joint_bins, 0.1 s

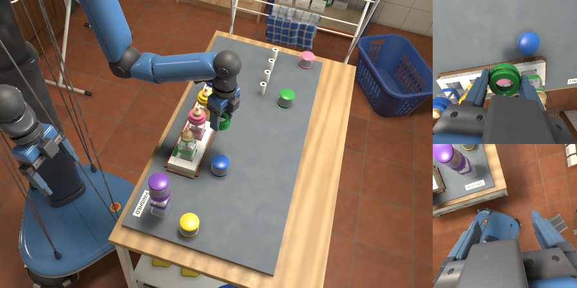R joints -29 -5 138 0 -114 0, 375 -54 1110, 28 16 -95, 48 -88 0, 94. L joints 33 8 107 0 -114 -20, 410 428 1017, 1 1 -100, 22 -97 -1, 55. Torso joints 831. Base. Camera 985 -129 1950, -44 42 -80, 62 79 7

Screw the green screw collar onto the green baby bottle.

128 128 128 128 128 128 255 124 123 137 127 126 158 118 128 128 128 128
